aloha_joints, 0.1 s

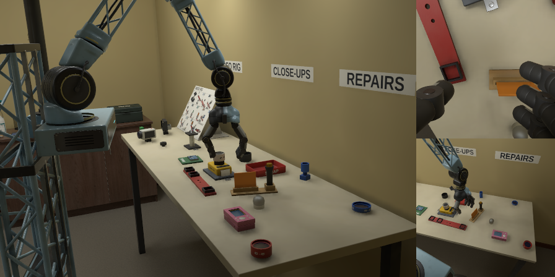R joints -28 34 -18 125 25 25 -1, 571 116 149, 0 0 -100, 99 -15 0, 74, tips 0 -50 176, 30 47 178, 0 48 178, -30 47 178. Torso joints 616. Base. Camera 308 -1366 564, 13 96 -23, 99 -15 -6
[-0.491, 0.592, -0.317, 2.175, 0.439, 0.435, -0.023, 0.49, 0.000, -0.050, 0.176, 0.030, 0.047, 0.178, 0.000, 0.048, 0.178, -0.030, 0.047, 0.178, 0.616, 0.000, 0.000, 0.000]

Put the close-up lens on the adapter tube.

[-0.328, 0.569, -0.234, 2.198, 0.332, 0.408, -0.318, 0.49, 0.000, -0.050, 0.175, 0.030, 0.047, 0.178, 0.000, 0.047, 0.178, -0.030, 0.047, 0.178, 0.616, 0.000, 0.000, 0.000]
